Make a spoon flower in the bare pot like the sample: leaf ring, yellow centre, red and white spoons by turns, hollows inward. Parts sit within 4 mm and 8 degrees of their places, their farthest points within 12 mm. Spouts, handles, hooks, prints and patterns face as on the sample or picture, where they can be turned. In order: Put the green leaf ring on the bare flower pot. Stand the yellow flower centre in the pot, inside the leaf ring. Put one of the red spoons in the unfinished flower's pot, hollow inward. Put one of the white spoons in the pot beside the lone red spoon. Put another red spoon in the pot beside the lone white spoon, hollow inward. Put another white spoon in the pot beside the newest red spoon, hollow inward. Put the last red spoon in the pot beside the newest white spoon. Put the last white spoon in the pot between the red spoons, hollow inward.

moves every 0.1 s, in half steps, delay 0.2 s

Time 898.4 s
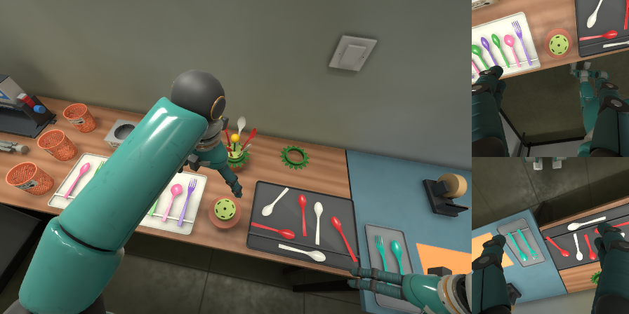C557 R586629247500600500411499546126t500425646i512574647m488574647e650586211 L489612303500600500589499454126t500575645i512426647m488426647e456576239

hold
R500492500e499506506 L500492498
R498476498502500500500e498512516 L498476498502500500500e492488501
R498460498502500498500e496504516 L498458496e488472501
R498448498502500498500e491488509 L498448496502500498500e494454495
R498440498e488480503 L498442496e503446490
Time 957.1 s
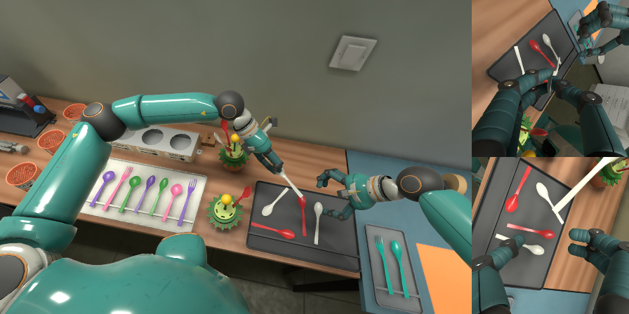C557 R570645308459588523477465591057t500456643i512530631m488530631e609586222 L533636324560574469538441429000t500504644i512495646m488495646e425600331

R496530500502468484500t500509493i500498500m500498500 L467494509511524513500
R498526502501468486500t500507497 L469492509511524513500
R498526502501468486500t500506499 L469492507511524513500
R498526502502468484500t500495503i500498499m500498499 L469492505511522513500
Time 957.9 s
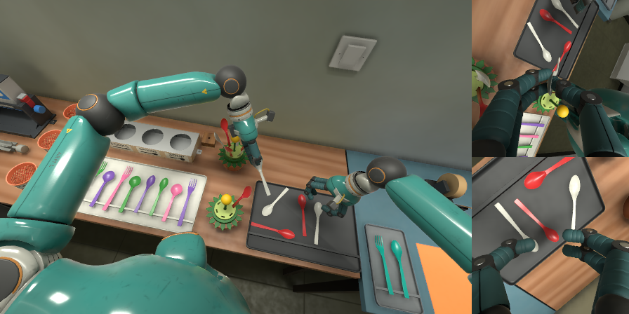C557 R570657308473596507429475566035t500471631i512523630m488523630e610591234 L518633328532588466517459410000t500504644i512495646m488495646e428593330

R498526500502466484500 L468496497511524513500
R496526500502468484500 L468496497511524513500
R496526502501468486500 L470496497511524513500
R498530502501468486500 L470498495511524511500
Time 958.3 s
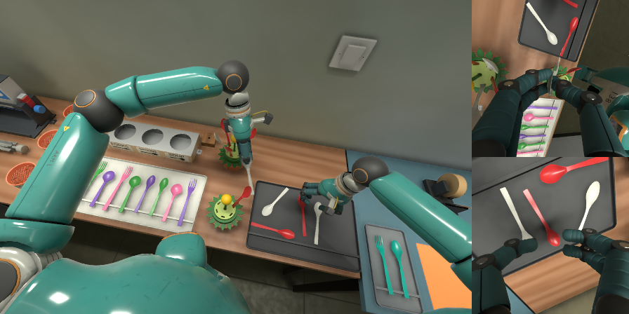C557 R570663308482598502413483546031t500475630i512523631m488524630e609594240 L511632328518593469504468405000t500504644i512495646m488495646e429589329

R498534500502468484500e496508522 L471502493511524513500
R496542500501470486500e496510522 L477508488511524513500
R498550500501472488500 L490518483511522511500e513488495
R498550500501480492500 L498522482507516509500
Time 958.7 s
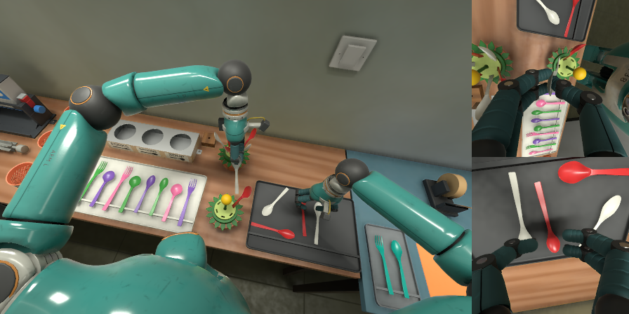C557 R569670308494600500403494523031t500475630i512523631m488524630e608596245 L504631327504597475488475404000t500504644i512495646m488495646e429586329

R500542500 L502522484504510504500
R500530500 L501518490
hold
R498502500
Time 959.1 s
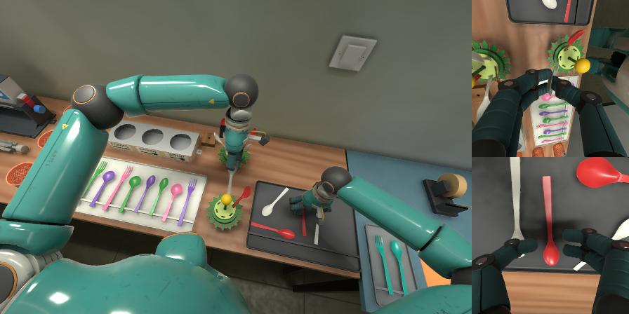C557 R569680308500600500400500508031t500475630i512523631m488524630e607600248 L502636323495598480477480405000t500504644i512495646m488495646e431585328

hold
hold
R500508498t500504500i500495500m500495500 L500502500
R500514498 L498506500
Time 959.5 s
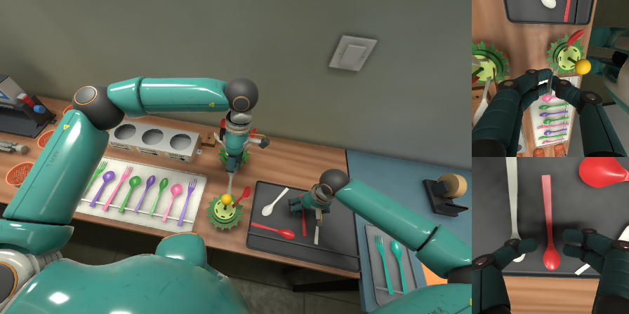C557 R569682308500600500400500509031t500475630i512523631m488524630e607601249 L502637323495598481477480405000t500504644i512495646m488495646e431586328

R500518498500498500500t500504500i500495500 L496508500
R500520498t500503500i500495500m500495500 L496510498
R500516498t500503500i500495500m500495500 L498512496
R502508500t500503500i500495500 L498512496
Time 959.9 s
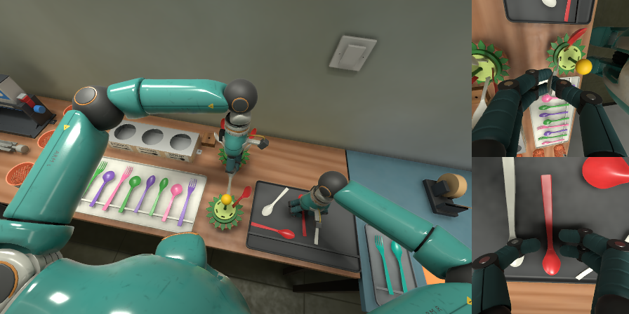C557 R569685308500600500400500508023t500479630i512518631m488519630e607602249 L502638323495598481477480405000t500504644i512495646m488495646e430586328

R502504500t500504500i500495500m500495500 L499514494
Rt500504499i500495500m500495500 L499516494
Rt500504499i500495500 L499518492
Rt500504500i500495500m500495500 L499520490
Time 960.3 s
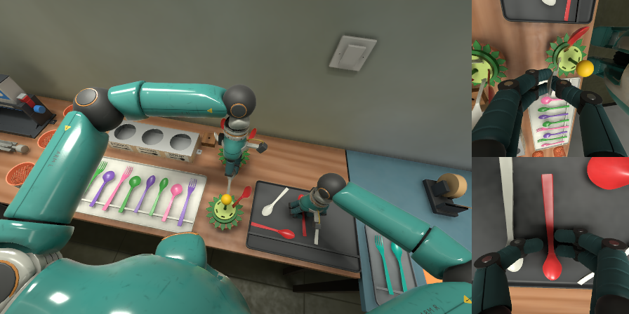C557 R569687308500600500400500508014t500483630i512513631m488514630e607604249 L501641322495598481477480405000t500504644i512495646m488495646e430588329

Rt500504500i500495500m500495500 L499518492
Rt500504500i500495500m500495500 L498512496
Rt500502500i500499500m500495500 L498506498t500471481m500523486
R500500500t500501499i500499499m500499499
